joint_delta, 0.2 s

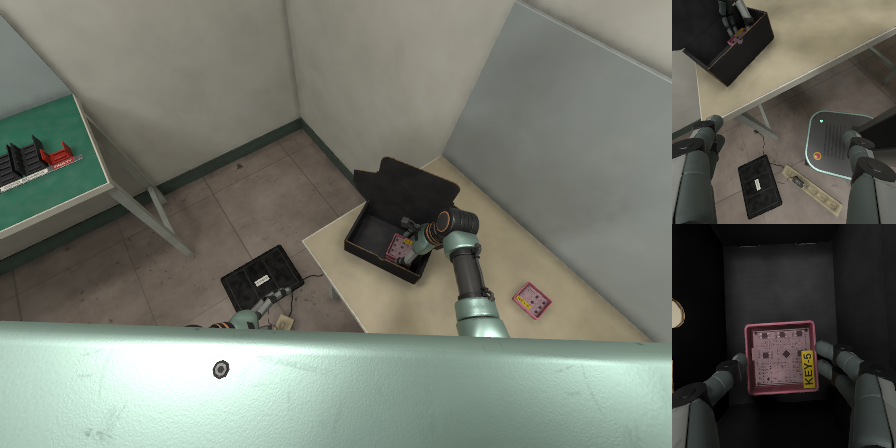R joints 2 3 83 20 -77 23, 459 -194 838, 15 28 -95, 90 -44 2, 73, tips 0 -48 146, 12 41 147, -12 42 147. L joints -50 8 128 45 -60 -5, 216 122 936, 30 -58 -76, -95 -17 -25, 126, tips 0 75 145, 12 -74 147, -12 -74 146. Torso joints 886. Base. Head 2 62. Camera 115 2 1629, 47 1 -88, 3 -100 0

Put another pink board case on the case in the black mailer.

R500500499500500500490t500503500i500497500m500499500 Lt500499500i500500499m500500500 B500500500
